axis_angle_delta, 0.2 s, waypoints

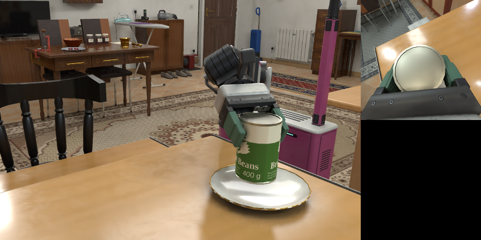R 658 678 210, 30 81 -50, 94 -35 1, 73. Camera 1163 1088 433, -59 -75 -30, -78 62 1

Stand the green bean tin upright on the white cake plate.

position: -0.1 0.2 -0.4; rotation: 1.00 0.10 0.00 0.6; gripper: 6.3
